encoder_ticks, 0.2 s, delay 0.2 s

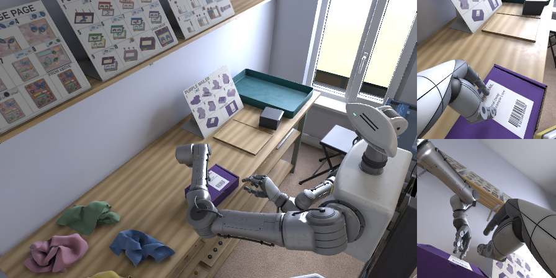R joints 10 27 -65 134 98 72 -103, 480 -35 135, 95 6 -31, 31 -6 95, 11, tips 15 31 134, 16 70 135, 7 47 80, -11 43 71. L joints 65 26 -57 76 84 -68 19, 677 -27 86, -46 -13 -88, -67 69 25, 16, tips 15 -28 134, 17 -72 135, 7 -47 80, -11 -44 71. Torso joints 717. Base. Camera 36 859 1172, 46 -64 -62, -82 -58 -1
2164,2356,1305,3578,3164,2863,877,11,15,31,134,16,70,135,7,47,80,-11,43,71,2791,2348,1398,2916,2998,1279,2266,16,15,-28,134,17,-72,135,7,-47,80,-11,-44,71,717,0,0,2048

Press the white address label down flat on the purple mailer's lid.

2163,2356,1304,3578,3161,2863,877,24,14,22,134,16,79,135,7,47,80,-11,43,71,2765,2457,1416,3083,2981,1279,2353,38,12,-13,134,16,-90,136,7,-47,80,-11,-43,71,718,0,0,2048
